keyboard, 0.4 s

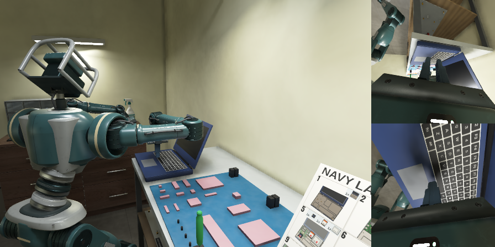R -156 424 1127, -1 100 2, 95 0 32, 0. L -330 369 1346, 56 69 -47, 78 -25 57, 15. Base. Camera 490, 0 21 98, 100 1 0

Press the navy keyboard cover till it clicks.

R> a4 f9 w1 q1
